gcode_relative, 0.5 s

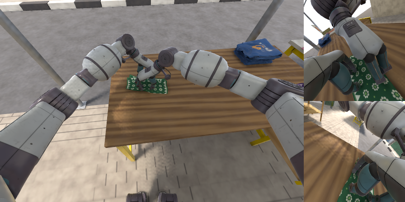R 692 35 828, 4 0 -100, 7 100 0, 38, tips 21 29 153, 30 87 154, 6 87 154. L 779 33 827, -4 1 -100, 7 100 0, 37, tips 22 -29 153, 30 -87 155, 6 -87 155. Base. Head 0 56. Camera 197 0 1407, 56 0 -83, 0 -100 0

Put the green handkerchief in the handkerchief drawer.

T1 G91 G1 X0.1 Y-0.4 Z-7.0 A0.0 B0.0 C0.0 S37.4
T2 G91 G1 X0.2 Y0.0 Z-7.4 A0.0 B0.0 C0.0 S37.6
